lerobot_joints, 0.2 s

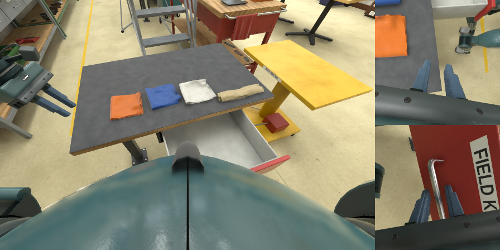R joints -39 53 -33 108 -143 -14 -96, 210 -193 674, 63 59 -50, 51 17 84, 28. L joints 108 85 -105 107 -65 83 -69, 383 358 990, 0 -42 -91, -100 -1 0, 26. Torso joints 381. Base. Head 0 54. Camera 102 0 1299, 58 0 -81, 0 -100 0
{"right_j1.pos": -39.3, "right_j2.pos": 53.2, "right_j3.pos": -32.6, "right_j4.pos": 108.3, "right_j5.pos": -142.8, "right_j6.pos": -13.8, "right_j7.pos": -96.1, "right_grip.pos": 25, "left_j1.pos": 107.7, "left_j2.pos": 84.9, "left_j3.pos": -104.7, "left_j4.pos": 106.6, "left_j5.pos": -64.7, "left_j6.pos": 83.2, "left_j7.pos": -69.0, "left_grip.pos": 23, "t1.pos": 381.0, "forward.pos": 0.0, "left.pos": 0.0, "turn_left.pos": 0.0, "pan.pos": 0.1, "tilt.pos": 54.4}

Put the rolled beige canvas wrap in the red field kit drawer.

{"right_j1.pos": -41.2, "right_j2.pos": 54.3, "right_j3.pos": -31.7, "right_j4.pos": 109.0, "right_j5.pos": -142.5, "right_j6.pos": -14.9, "right_j7.pos": -96.3, "right_grip.pos": 25, "left_j1.pos": 107.7, "left_j2.pos": 84.9, "left_j3.pos": -104.7, "left_j4.pos": 106.6, "left_j5.pos": -64.7, "left_j6.pos": 83.2, "left_j7.pos": -69.0, "left_grip.pos": 23, "t1.pos": 381.0, "forward.pos": -0.1, "left.pos": -0.1, "turn_left.pos": 0.0, "pan.pos": 0.1, "tilt.pos": 54.4}
